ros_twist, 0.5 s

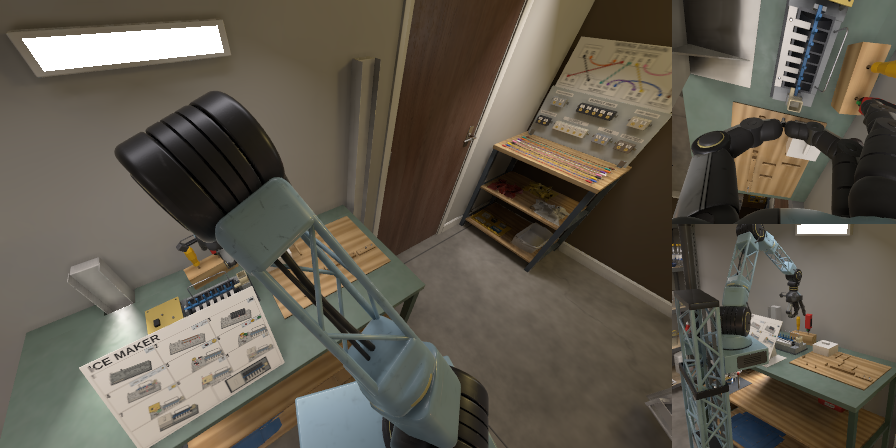R 628 408 256, 0 0 -100, 87 50 0, 1, tips 0 -14 158, 30 106 170, 0 11 160, -30 105 171. Base. Camera 20 183 928, 71 -17 -69, -24 -97 0

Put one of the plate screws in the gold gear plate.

twist: {linear: {x: 0.008, y: 0.241, z: -0.038}, angular: {x: 0.00, y: 0.00, z: 0.00}}
gripper: {position: 0.000}
thumb: {thumb_x: 0.000, thumb_y: 0.000, thumb_z: 0.000}
index: {index_x: 0.000, index_y: 0.000, index_z: 0.000}
middle: {middle_x: 0.000, middle_y: 0.000, middle_z: 0.000}
ring: {ring_x: 0.000, ring_y: 0.000, ring_z: 0.000}
cmd_vel: {linear: {x: 0.000, y: 0.000}, angular: {z: 0.000}}
